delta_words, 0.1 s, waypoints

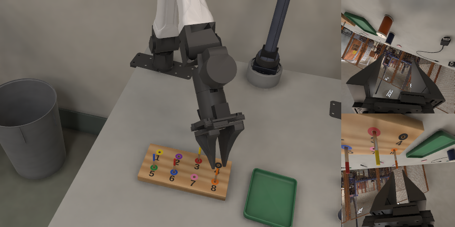R 118 607 465, 22 61 -76, 96 1 28, 22. L 505 584 465, -54 54 -64, 83 22 -51, 75. Camera 1539, 2 71 71, 100 -3 0

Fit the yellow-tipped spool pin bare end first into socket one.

R left 13 up 10 away 22 tipaway 0
